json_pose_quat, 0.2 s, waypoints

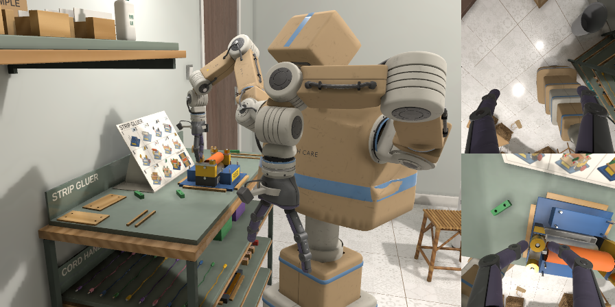R 31 -619 948, 0 0 -100, -71 -71 0, 32, tips 0 -25 146, 0 24 146. L 391 219 995, 0 0 -100, 0 -100 0, 126, tips 0 75 146, 0 -74 147. Base. Camera 876 728 1354, -58 -78 -24, -80 60 -1
{"right": {"position": [0.031, -0.619, 0.948], "rotation": [0.003, -0.924, 0.383, 0.000], "gripper": 0.032, "thumb": [0.000, -0.025, 0.146], "index": [0.000, 0.024, 0.146]}, "left": {"position": [0.391, 0.219, 0.995], "rotation": [0.000, -1.000, 0.000, 0.001], "gripper": 0.126, "thumb": [0.000, 0.075, 0.146], "index": [0.000, -0.074, 0.147]}, "base": [0.000, 0.000, 0.000]}

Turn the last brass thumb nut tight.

{"right": {"position": [0.031, -0.619, 0.947], "rotation": [0.003, -0.971, 0.238, 0.001], "gripper": 0.023, "thumb": [0.000, -0.021, 0.146], "index": [0.000, 0.019, 0.146]}}
